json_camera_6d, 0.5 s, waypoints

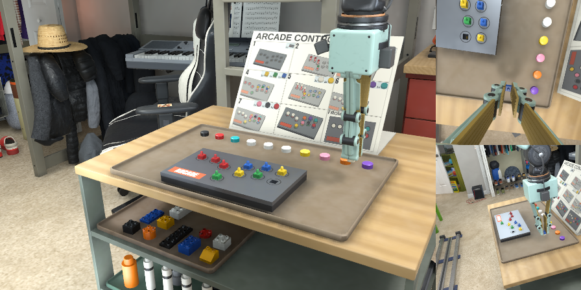R 277 4 891, 4 93 37, 56 -33 76, 13. Camera 418, -4 -93 -36
{"arm": {"position": [0.277, 0.004, 0.891], "rotation": [-0.828, -0.174, 0.532, 0.558, -0.330, 0.761], "gripper": 0.013}}

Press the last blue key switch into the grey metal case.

{"arm": {"position": [0.150, 0.009, 0.857], "rotation": [-0.829, -0.173, 0.532, 0.559, -0.319, 0.766], "gripper": 0.000}}
